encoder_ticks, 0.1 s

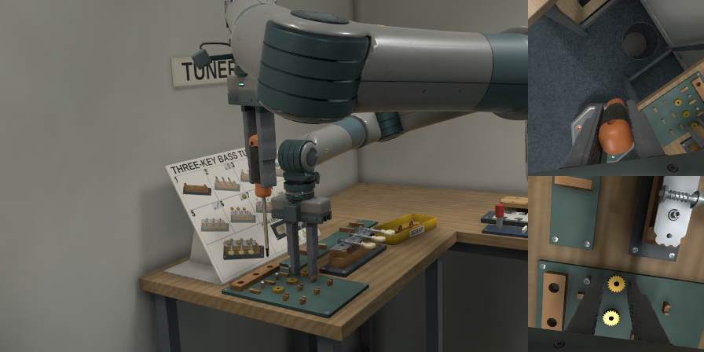R joints 74 11 -92 88 -105 85 -3, 582 35 23, 0 -1 -100, -99 14 0, 34. L joints 97 62 -79 118 101 -104 111, 503 350 300, -1 0 -100, 80 -59 0, 33. Torso joints 787. Base. Camera 67 1153 475, 47 -86 -19, -88 -46 -6
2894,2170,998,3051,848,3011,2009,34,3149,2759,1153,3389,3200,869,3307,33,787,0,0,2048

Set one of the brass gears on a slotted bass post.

2892,2169,997,3050,846,3009,2008,34,3149,2759,1153,3389,3200,869,3307,23,787,0,0,2048
